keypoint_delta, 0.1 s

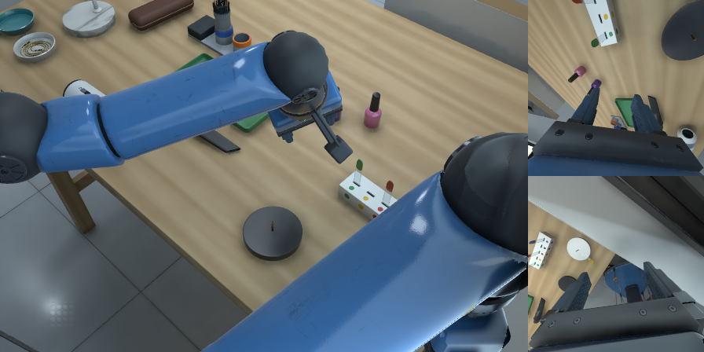R 135 473 181, 0 100 0, -1 0 -100, 94. L 48 573 556, 12 88 46, -93 26 -26, 57. Camera 720, -2 78 62, 100 3 0

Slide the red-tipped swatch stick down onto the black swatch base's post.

R500500500 L509520464530480543520485500
